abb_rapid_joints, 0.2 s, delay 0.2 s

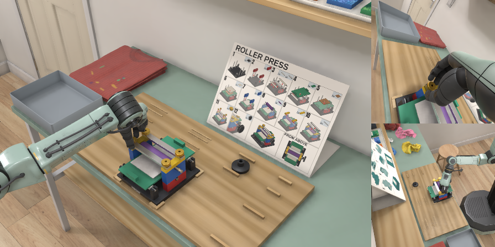R joints -2 1 99 36 -76 -58, 525 148 148, 5 9 -100, 52 85 10, 26, tips 20 33 148, 30 79 149, 9 78 150, -13 48 80. Torso joints 835. Base. Camera 174 -765 965, 40 67 -62, 84 -54 -4
MoveAbsJ [-2.1,0.9,98.9,35.7,-76.1,-57.6], vmax, fine, tool0;
g_MoveTo 25.9;
Set_thumb [19.5,33.5,148.4];
Set_index [30.3,79.2,149.3];
Set_middle [8.5,77.8,149.6];
Set_ring [-13.5,48.3,79.7];
Set_torso [834.9];
Set_base [0.0,0.0,0.0];

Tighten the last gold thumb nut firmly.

MoveAbsJ [-2.4,0.4,99.5,34.9,-75.0,-55.9], vmax, fine, tool0;
g_MoveTo 16.5;
Set_thumb [19.5,37.5,148.4];
Set_index [30.3,75.4,149.3];
Set_middle [8.0,72.7,149.7];
Set_ring [-13.5,48.1,79.2];
